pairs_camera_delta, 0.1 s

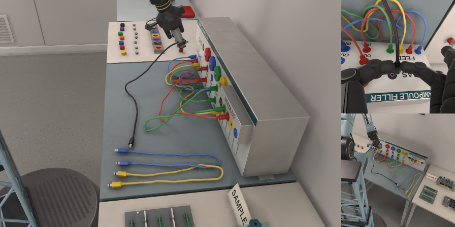R 43 -298 1253, 37 59 72, -24 -68 69, 9, tips 0 -18 157, 30 94 176, 0 14 160, -30 95 177. Camera 1566, 3 -79 -62

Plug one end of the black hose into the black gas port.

position x=+21 y=+19 z=+15 rotation rx=-0.1 ry=+0.3 rz=-0.4 grip=-9 thumb thumb_x=+0 thumb_y=+22 thumb_z=-15 index index_x=+0 index_y=+0 index_z=+0 middle middle_x=+0 middle_y=-35 middle_z=-28 ring ring_x=+0 ring_y=-1 ring_z=+0
